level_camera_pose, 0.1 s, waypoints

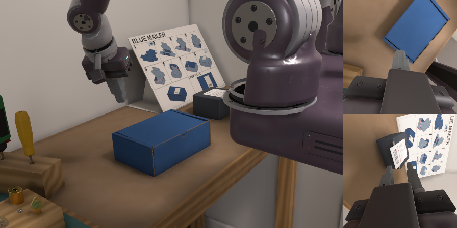R 249 319 1111, -71 42 56, -32 -91 28, 32. L -133 251 826, 16 89 42, 97 -8 -22, 0. Base. Camera 1300, -2 35 94, 100 5 0
R562580528429542556468409528032 L467563456516589542597492478000 B500500500

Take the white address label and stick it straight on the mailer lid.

R558587533429542556468409528030 L467563457516589542597492478000
